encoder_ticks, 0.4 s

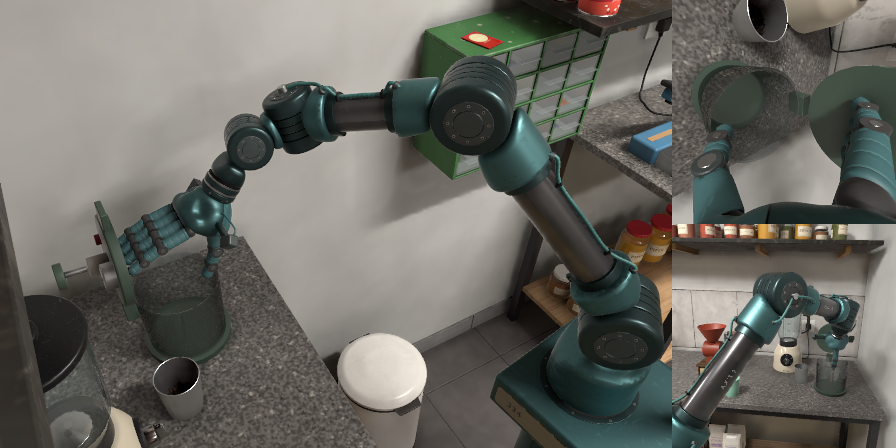R joints 54 35 78 -35 33 -21, 579 -495 189, 64 -7 -77, 76 -8 64, 126, tips 0 -73 144, 35 83 143, 12 84 142, -12 84 142, -35 85 142. Camera 764 230 896, -44 -61 -67, -81 59 -1
2667,2443,2939,1653,2419,1814,126,0,-73,144,35,83,143,12,84,142,-12,84,142,-35,85,142

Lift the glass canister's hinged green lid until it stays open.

2651,2461,2898,1663,2450,1833,126,0,-96,129,35,90,137,12,90,137,-12,91,136,-35,104,127
